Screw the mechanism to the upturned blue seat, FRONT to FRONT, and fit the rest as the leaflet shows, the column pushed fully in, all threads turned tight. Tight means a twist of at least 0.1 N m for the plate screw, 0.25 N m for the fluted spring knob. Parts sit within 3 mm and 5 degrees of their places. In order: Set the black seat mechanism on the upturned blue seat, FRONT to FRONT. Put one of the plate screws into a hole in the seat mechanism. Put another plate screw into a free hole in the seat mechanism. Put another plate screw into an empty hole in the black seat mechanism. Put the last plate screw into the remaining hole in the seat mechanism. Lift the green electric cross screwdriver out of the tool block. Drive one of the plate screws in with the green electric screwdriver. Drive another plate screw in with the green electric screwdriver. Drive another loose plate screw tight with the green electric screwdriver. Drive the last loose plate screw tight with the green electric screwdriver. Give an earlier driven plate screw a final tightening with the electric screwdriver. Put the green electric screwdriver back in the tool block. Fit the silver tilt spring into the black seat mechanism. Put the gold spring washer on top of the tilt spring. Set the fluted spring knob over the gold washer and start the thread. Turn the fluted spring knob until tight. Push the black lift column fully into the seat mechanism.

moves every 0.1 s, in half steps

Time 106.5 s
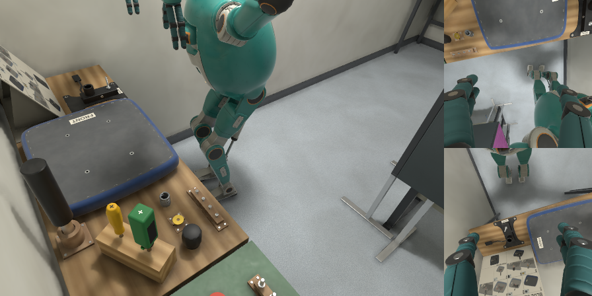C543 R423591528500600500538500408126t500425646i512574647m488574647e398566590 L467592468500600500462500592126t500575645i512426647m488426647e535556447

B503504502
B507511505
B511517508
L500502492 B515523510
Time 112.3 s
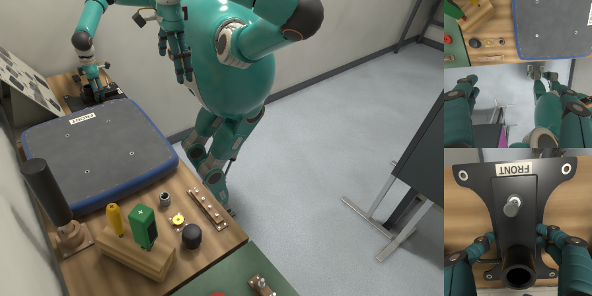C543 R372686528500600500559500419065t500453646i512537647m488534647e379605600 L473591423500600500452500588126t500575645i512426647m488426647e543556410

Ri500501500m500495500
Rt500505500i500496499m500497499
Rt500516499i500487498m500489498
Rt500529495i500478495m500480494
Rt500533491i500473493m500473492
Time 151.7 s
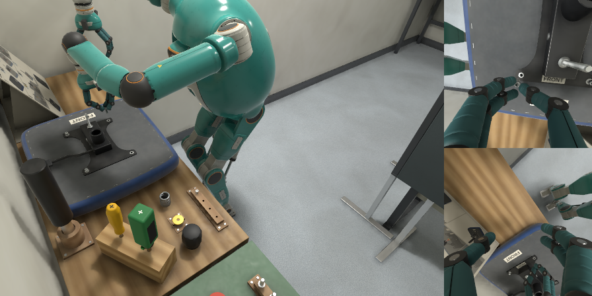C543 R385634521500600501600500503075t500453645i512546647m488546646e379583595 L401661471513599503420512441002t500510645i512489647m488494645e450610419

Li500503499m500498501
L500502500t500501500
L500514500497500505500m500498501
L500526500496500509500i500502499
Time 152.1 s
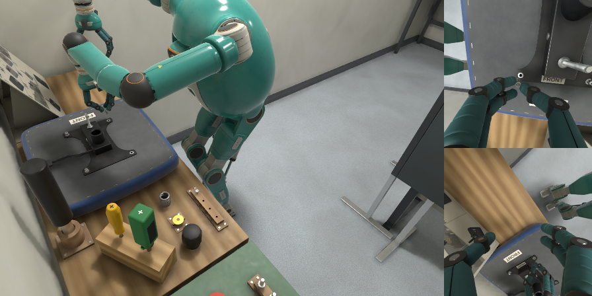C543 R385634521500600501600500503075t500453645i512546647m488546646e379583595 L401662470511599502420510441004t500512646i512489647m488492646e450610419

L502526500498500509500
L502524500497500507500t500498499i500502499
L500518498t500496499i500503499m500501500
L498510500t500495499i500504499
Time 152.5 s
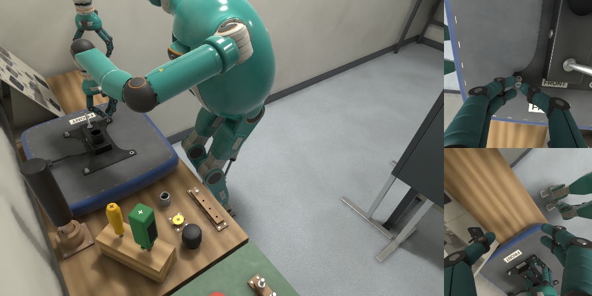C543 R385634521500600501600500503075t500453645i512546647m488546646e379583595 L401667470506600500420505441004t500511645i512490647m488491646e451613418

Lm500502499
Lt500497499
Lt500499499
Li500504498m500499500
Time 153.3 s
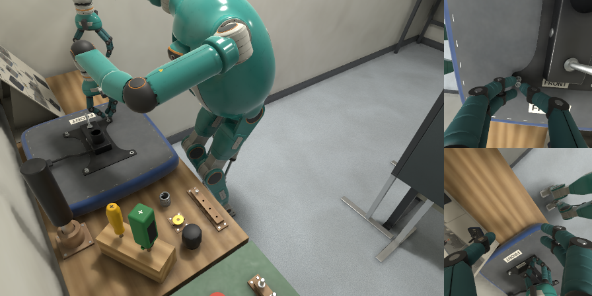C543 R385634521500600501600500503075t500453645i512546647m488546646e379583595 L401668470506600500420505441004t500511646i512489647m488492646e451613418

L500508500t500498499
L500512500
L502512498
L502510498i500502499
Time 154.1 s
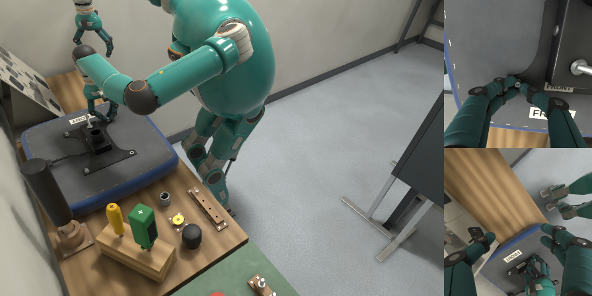C543 R385634521500600501600500503075t500453645i512546647m488546646e379583595 L401671470506600500420505441004t500511646i512489647m488491647e452615418

hold
Li500502500m500501500
L500500500500502498500t500499500i500501500m500499500
Lt500501500i500499500m500498500
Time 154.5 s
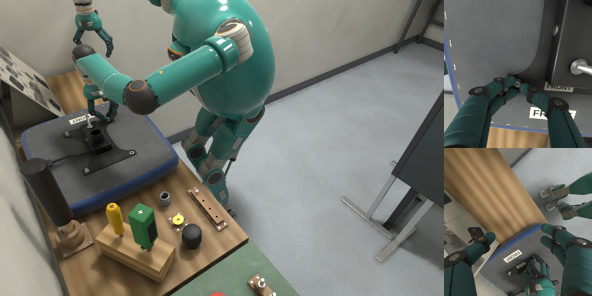C543 R385634521500600501600500503075t500453645i512546647m488546646e379583595 L401671470507600500419506441004t500511646i512489647m488491646e451615419

Lt500502500i500498499m500497500
Lt500504500i500496499m500496500
Lt500505500i500495500m500495500
Lt500514500i500489500m500488500
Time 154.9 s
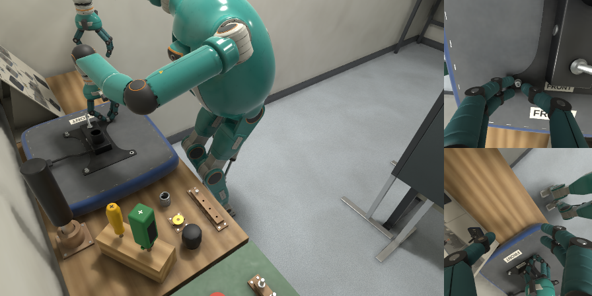C543 R385634521500600501600500503075t500453645i512546647m488546646e379583595 L401671470507600500419506441012t500515645i512485647m488487646e451615419

L500490500t500516499i500490500m500488500
L500476500t500516499m500490500
L500464498t500505500
L503460495t500499500
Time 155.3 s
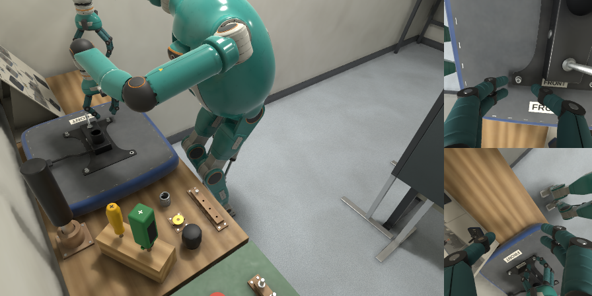C543 R385634521500600501600500503075t500453645i512546647m488546646e379583595 L401666470507600500419506441037t500530645i512476647m488476646e451612418

L525468479500498502500t500496501
L551482458
L571494442
L575498435t500499500
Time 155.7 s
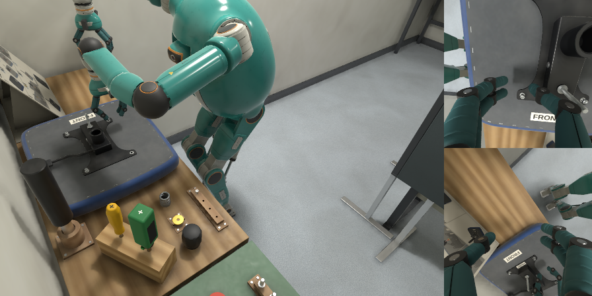C543 R385634521500600501600500503075t500453645i512546647m488546646e379583595 L413662460506600500420505441034t500526646i512476647m488475646e460610409

L577502433500500502500
L579502432
L579504434
L577506435500500500500
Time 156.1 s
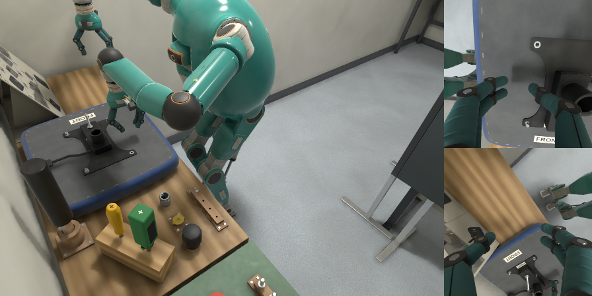C543 R385634521500600501600500503075t500453645i512546647m488546646e379583595 L430663445504600501420504441034t500526646i512476647m488475646e480608396

L579508432498500502500
L577508433
L577510435
L577510435500502500500
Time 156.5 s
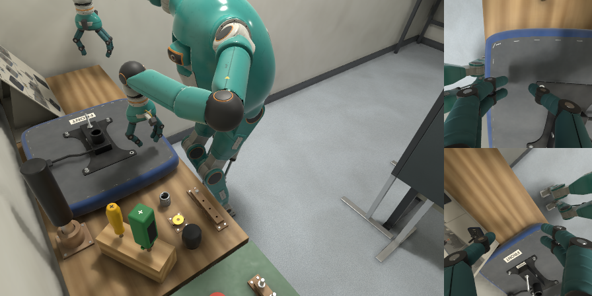C543 R385634521500600501600500503075t500453645i512546647m488546646e379583595 L448665430503600500420502441034t500526646i512476647m488475646e505602389

L577510435
L577512435498500502500
L577512433
L577514433
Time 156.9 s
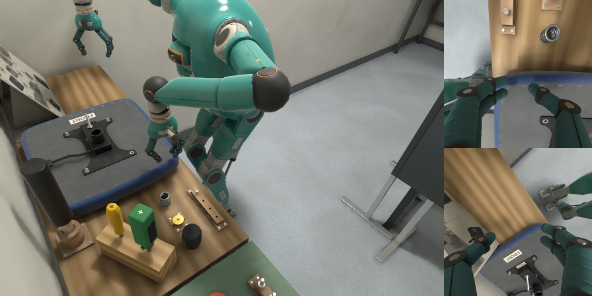C543 R385634521500600501600500503075t500453645i512546647m488546646e379583595 L465667415502600499419501441034t500526646i512476647m488475646e529589391

L577516435500500502500
L576516437
L571518442
L559520448498500502500
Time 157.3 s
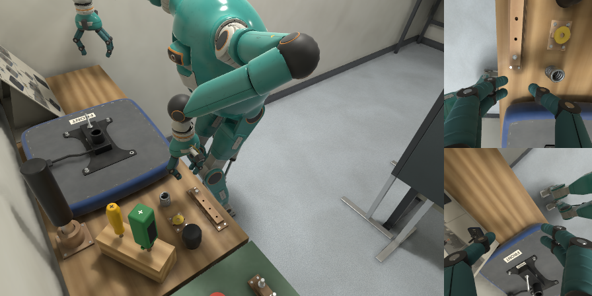C543 R385634521500600501600500503075t500453645i512546647m488546646e379583595 L481671402501600500419500441034t500526646i512476647m488475646e543573400

L547522459
L535520471500500500500e512492510
L518514486
L503504495
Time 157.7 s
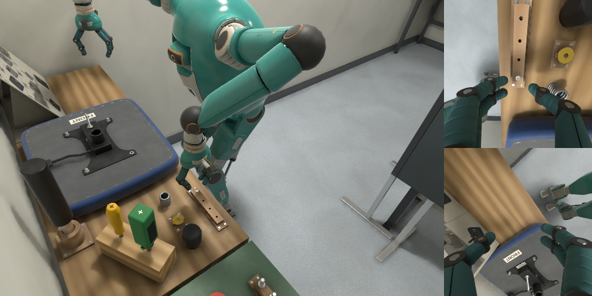C543 R385634521500600501600500503075t500453645i512546647m488546646e379584595 L488675397500600500419500441034t500526646i512476647m488475646e546569403

hold
hold
L500516500t500496500i500504500m500504500
L498532502t500495500i500505500m500505500
L498532502t500495500i500505500
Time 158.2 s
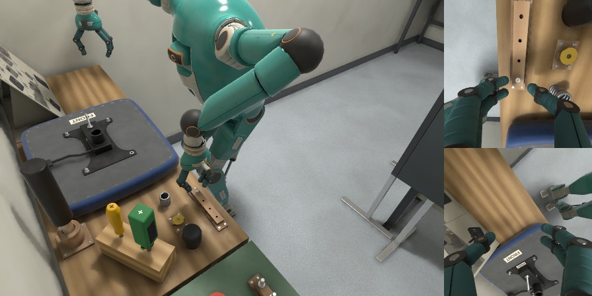C543 R385634521500600501600500503075t500453645i512546647m488546646e379583595 L488678397500600500419500441028t500523646i512478647m488478646e545572401

L500524500t500495500i500505500m500505500
L500516500t500495500i500505500m500505500
L500510500t500495500i500505500m500505500
Lt500495500i500505500m500505500
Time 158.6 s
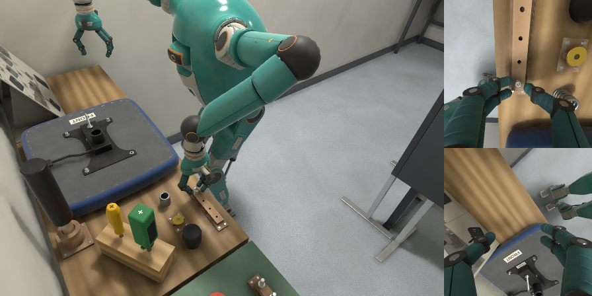C543 R385634521500600501600500503075t500453645i512546647m488546646e379583595 L487682397500600500419500441017t500517646i512484647m488483647e544574400

Lt500495500i500505500m500505500
Lt500495500i500505500m500505500
Lt500498500i500501500m500501500
Lt500496498i500503499m500502499
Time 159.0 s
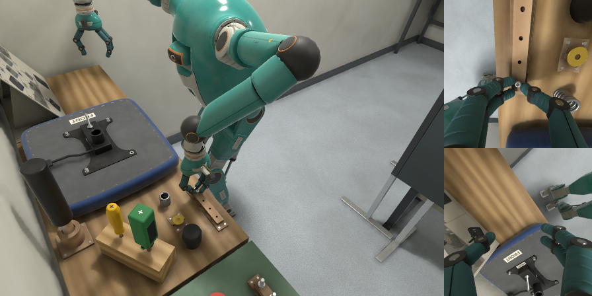C543 R385634521500600501600500503075t500453645i512546647m488546646e379583595 L488682397500600500419500441007t500512646i512487647m488488647e544574400

Li500504498m500502499
Lt500497498
Lt500496499i500506498m500503499
Lt500495499m500504499
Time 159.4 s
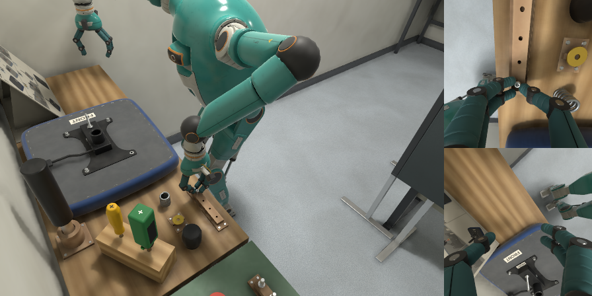C543 R385634521500600501600500503075t500453645i512546647m488546646e379583595 L487682397500600500419500441004t500510644i512488646m488490646e544574400

L500496500t500495498
L500490500t500494498i500507498m500504499
L500484500i500508497
L500476500
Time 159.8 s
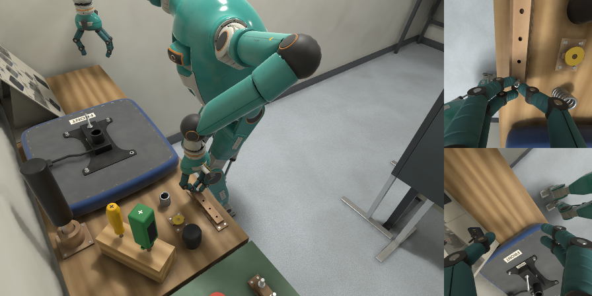C543 R385634521500600501600500503075t500453645i512546647m488546646e379583595 L487680397500600500419500441000t500508644i512488647m488494645e544573400

L496466503
L480462512500500498500t500497499i500507498m500499500
L460460524i500506498
L440462536501500496500t500498499m500498501
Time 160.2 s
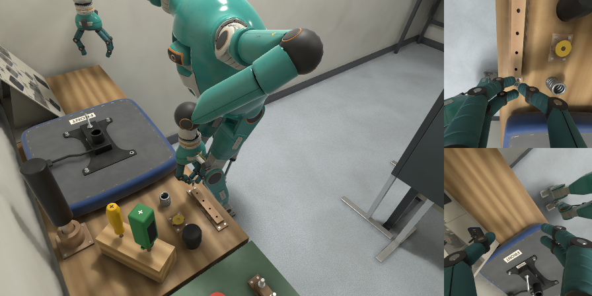C543 R385634521500600501600500503075t500453645i512546647m488546646e379583595 L483672400501600499419500441000t500509644i512488647m488494644e544571401

L425466543503500493500t500499499i500505498m500498501
L415470548503500493500t500499500
L414474549503498493500i500504499
L414476549501498494500t500497499i500505499e406572467
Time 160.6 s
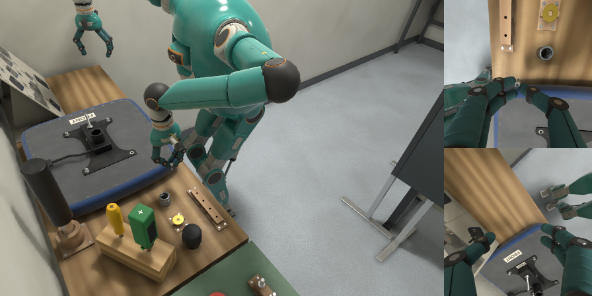C543 R385634521500600501600500503075t500453645i512546647m488546646e379583595 L465665410506600501420505441002t500510645i512489647m488493645e532586392

L412480551501500494500i500504499
L412482551501500496500t500497499
L414486549503500495500t500498500m500499501
L421488543503500495500t500499500i500503499
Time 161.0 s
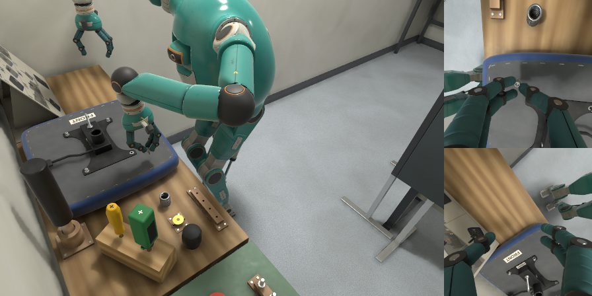C543 R385634521500600501600500503075t500453645i512546647m488546646e379583595 L445661421510599502420509441002t500510645i512489647m488492645e508599389

L430494540501500496500m500498501
L443500533499500496500t500499499i500502499
L458504524
L476504513
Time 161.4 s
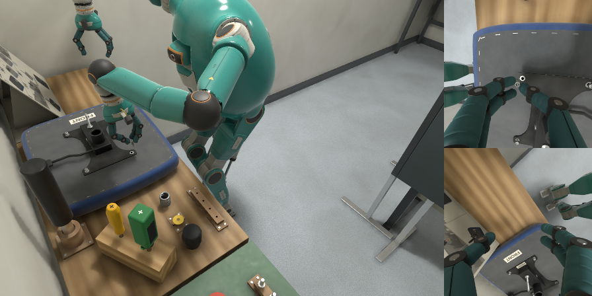C543 R385634521500600501600500503075t500453645i512546647m488546646e379583595 L432660428513599502420512441004t500510645i512488647m488491646e491605392

Lt500499500
hold
hold
L500514500501500504500
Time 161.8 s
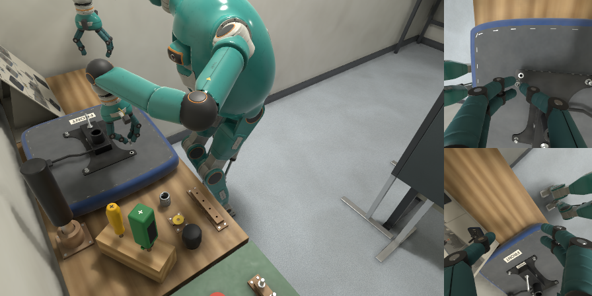C543 R385634521500600501600500503075t500453645i512546647m488546646e379583595 L432661429513599502420512441004t500511646i512488647m488491646e490605392

L500528500501500508500
L500528498501500508500
L500522500501500506500
L498516500501500504500
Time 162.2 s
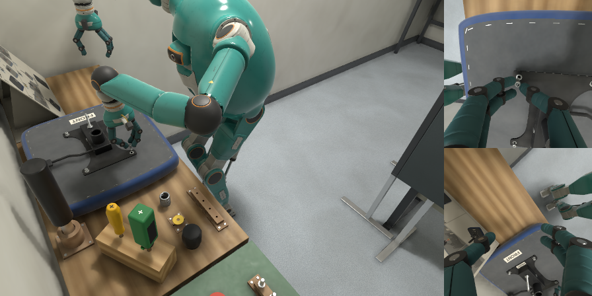C543 R385634521500600501600500503075t500453645i512546647m488546646e379583595 L431666429508600503420508441004t500511646i512488647m488491646e493608392

L500510500
L500504500
Lm500499500
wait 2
L500502500498500500500
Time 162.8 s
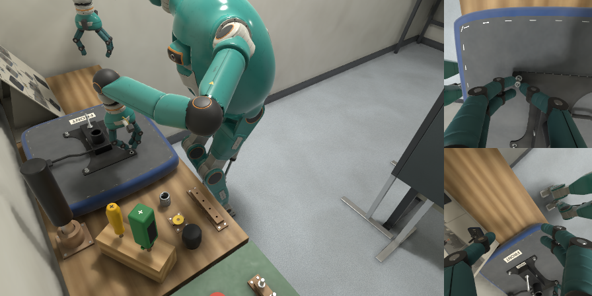C543 R385634521500600501600500503075t500453645i512546647m488546646e379583595 L431668429507600503420508441005t500511646i512488647m488490646e493608392

L498504498
L498506500
L500508500
L500510500
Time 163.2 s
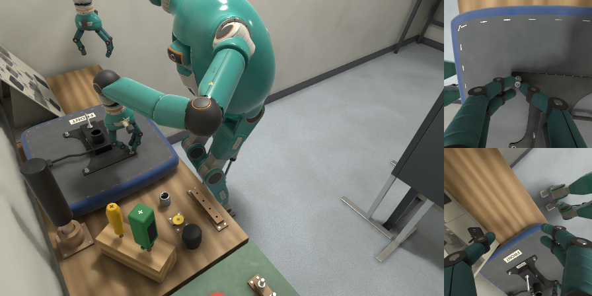C543 R385634521500600501600500503075t500453645i512546647m488546646e379583595 L431669429507600503420507441005t500511646i512488647m488490646e493609392

L500512500
L500512500
L500510500
hold
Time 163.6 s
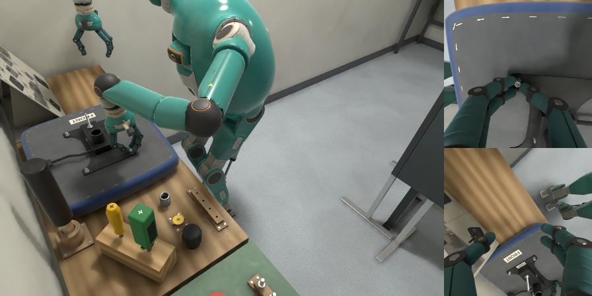C543 R385634521500600501600500503075t500453645i512546647m488546646e379583595 L431671429507600503420507441005t500511646i512488647m488490646e493610392

hold
Li500501500
L500502500500502500500t500499500
Lt500501500i500499500m500499500
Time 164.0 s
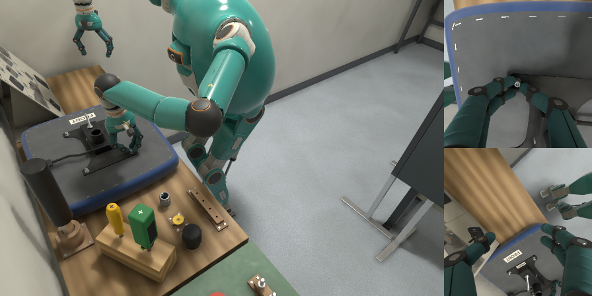C543 R385634521500600501600500503075t500453645i512546647m488546646e379583595 L431671429507600502419507441005t500510646i512488647m488490646e493610392

Lt500503500i500498500m500497500
Lt500504500i500497499m500496500
L500498500t500506500i500496499m500495500
L500488500t500515500i500489499m500488500
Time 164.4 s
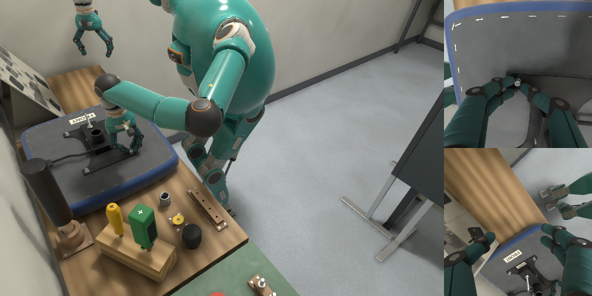C543 R385634521500600501600500503075t500453645i512546647m488546646e379583595 L431671429507600503419507441010t500513645i512485647m488486646e493610392

L500476500t500523500i500482500m500481500
L500466500500498500500t500525500i500476500m500475500
L501458496t500523500i500476500m500476500
L508448478500498502500
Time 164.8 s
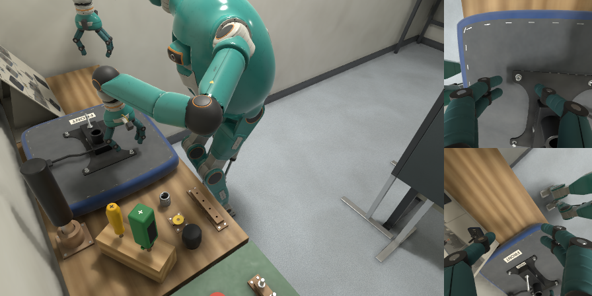C543 R385634521500600501600500503075t500453645i512546647m488546646e379583595 L431664428507600503420507441060t500540646i512463647m488463647e493607392

L518440456503494504500
L526440434505490505500
L532446419507488507500
L534450412508486509500
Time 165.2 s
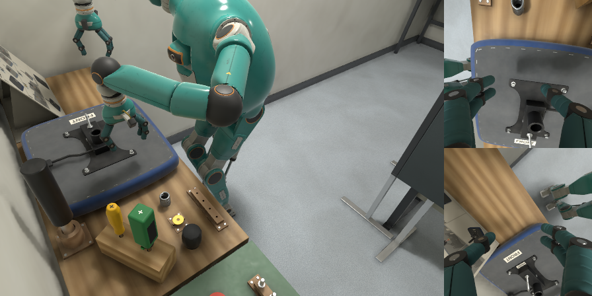C543 R385634521500600501600500503075t500453645i512546647m488546646e379583595 L436652415502600506424506436076t500547645i512454646m488454646e506598389

L534454410506486509500e580448501
L536456410506486509500e572450507
L536458410506486509500
L536462408506486509500
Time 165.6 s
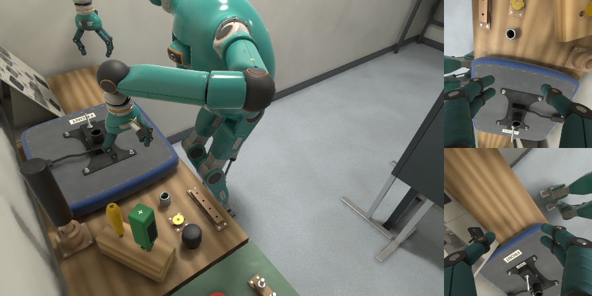C543 R385634521500600501600500503075t500453645i512546647m488546646e379583595 L444642395494599511431504428076t500547645i512454646m488454646e522588390

L538462407506484509500
L540464407504484511500
L540466407504486511500
L540468407504486509500
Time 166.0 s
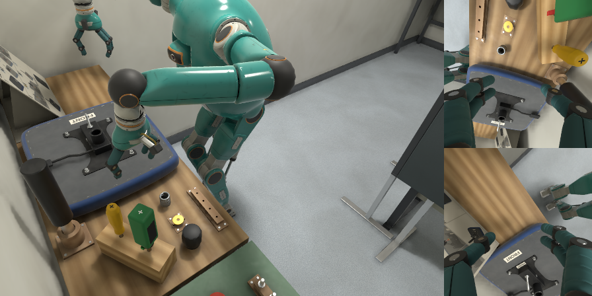C543 R385634521500600501600500503075t500453645i512546647m488546646e379583595 L453633374485598515439502421076t500547645i512454646m488454646e531582393

L540468407504486509500
L540470407504486509500
L540474409504486509500
L537478416502486510500
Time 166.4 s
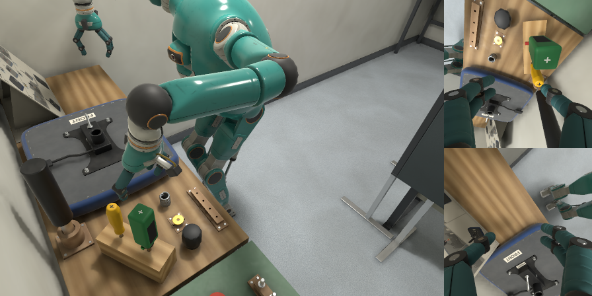C543 R385634521500600501600500503075t500453645i512546647m488546646e379583595 L462627354476596516448501414076t500547645i512454646m488454646e532582393

L535482424501488508500
L529490438501492506500
L522500453
L512502475498498500500
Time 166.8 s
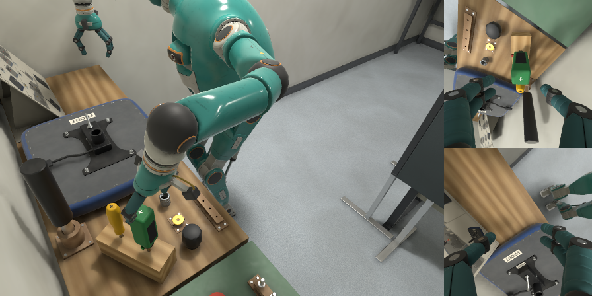C543 R385634521500600501600500503075t500453645i512546647m488546646e379583595 L468624340470594516453500412076t500547645i512454646m488454646e527585391

hold
hold
L500500500
L500506500t500496500i500504500m500504500
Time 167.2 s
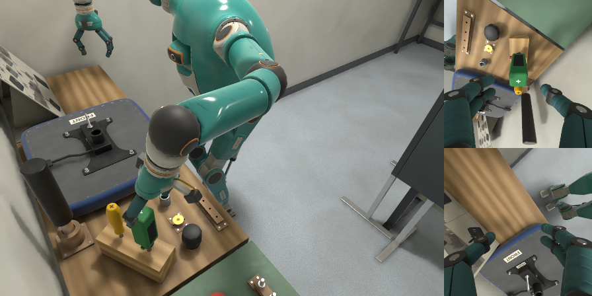C543 R385634521500600501600500503075t500453645i512546647m488546646e379583595 L468625339470594515454500411076t500547645i512454646m488454646e527585391

L493532503500498500500t500495500i500505500m500505500
L487560505500496500500t500495500i500505500m500505500
L485568507500496498500t500495500i500505500m500505500
L487562507t500495500i500505500m500505500
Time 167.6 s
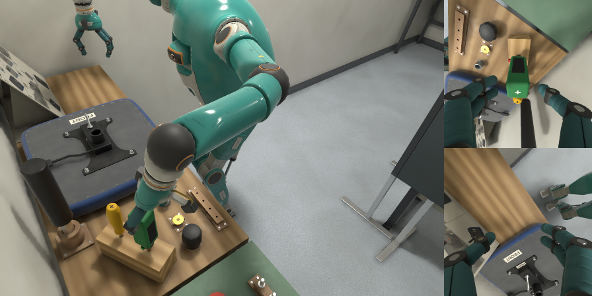C543 R385634521500600501600500503075t500453645i512546647m488546646e379583595 L466635340470594514456500410066t500542645i512459646m488459646e529587391

L489552504500498500500t500495500i500505500m500505500
L491544504t500495500i500505500m500505500
L493536503500498500500t500495500i500505500m500505500
L494528503t500495500i500505500m500505500
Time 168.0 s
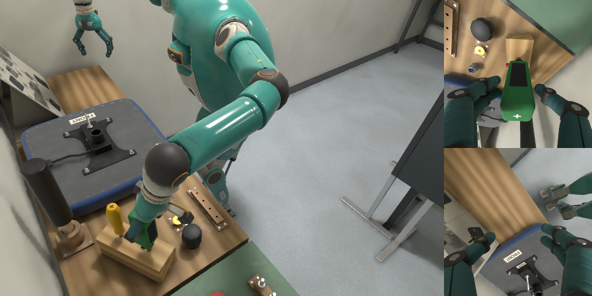C543 R385634521500600501600500503075t500453645i512546647m488546646e379583595 L464645341470594514457500410054t500536645i512464646m488465647e529590391

L496518503500498500500t500495500i500505500m500505500
L498510500t500495500i500505500m500505500
L498504500t500495500i500505500m500505500
Lt500495500i500505500m500505500
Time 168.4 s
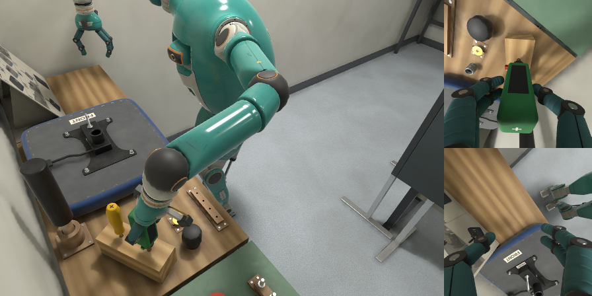C543 R385634521500600501600500503075t500453645i512546647m488546646e379583595 L463648341470594514458500409043t500530646i512470647m488470647e529590391

L500500500t500495500i500505500m500505500
Lt500499500i500505500m500501500
Lt500493498i500504499m500505499
Lt500480493i500514496m500515496
Lt500468486i500523492m500524492
Lt500467485i500526491m500526491
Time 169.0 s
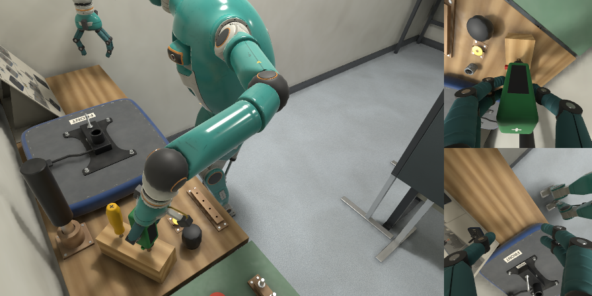C543 R385634521500600501600500503075t500453645i512546647m488546646e379583595 L463648341470594514458500409036t500526645i512473646m488473647e529591391

Lt500467484i500527490m500527490
L500496500t500468485
L500488500
L500476500
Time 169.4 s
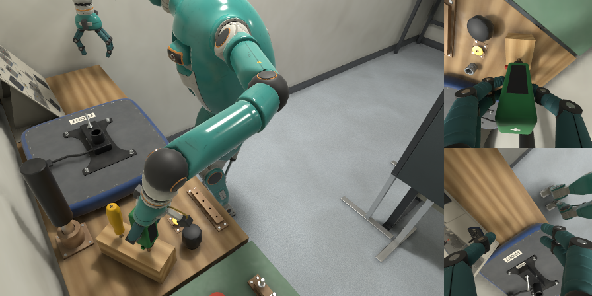C543 R385634521500600501600500503075t500453645i512546647m488546646e379583595 L463648341470594514458500409036t500526645i512473646m488473646e529590391

L500458500
L500442500
L500424500
L499414504
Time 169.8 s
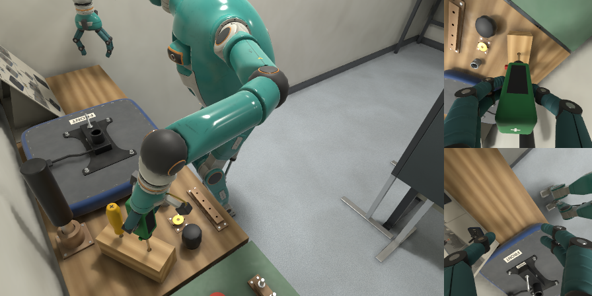C543 R385634521500600501600500503075t500453645i512546647m488546646e379583595 L463636341470594514458500409036t500526645i512473646m488473646e528587391

L490412522
L479418543
L465438564500502500500
L452460578
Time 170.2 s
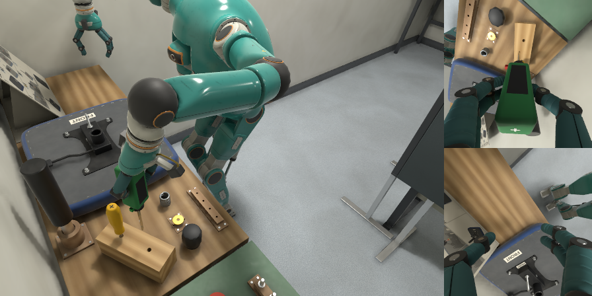C543 R385634521500600501600500503075t500453645i512546647m488546646e379583595 L459619350470595513457500410036t500526645i512473646m488473646e529582392

L443476584
L439486585
L436494583502502502500e483500497
L434500582
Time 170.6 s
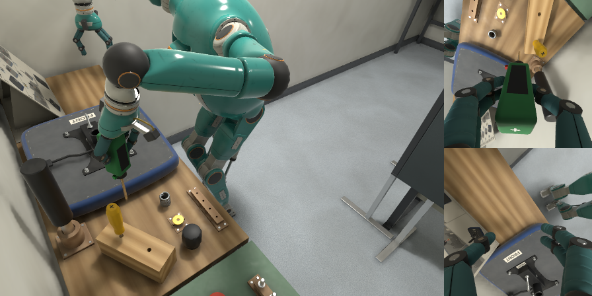C543 R385634521500600501600500503075t500453645i512546647m488546646e379583595 L445616368470594514457499410035t500526645i512473646m488473646e527582392

L431506578
L428508574
L426512573500502500500
L426516571
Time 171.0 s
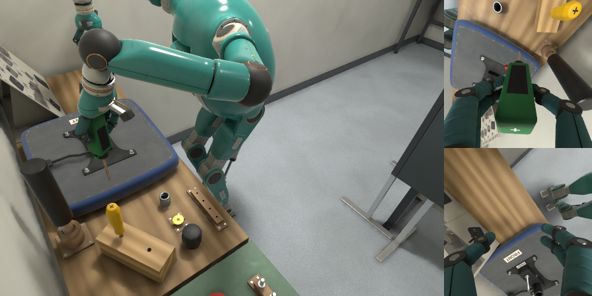C543 R385634521500600501600500503075t500453645i512546647m488546646e379583595 L429618385470594514456499410035t500526645i512473646m488473646e517586390

L423520569502502502500
L425520565
L429520556
L438522548
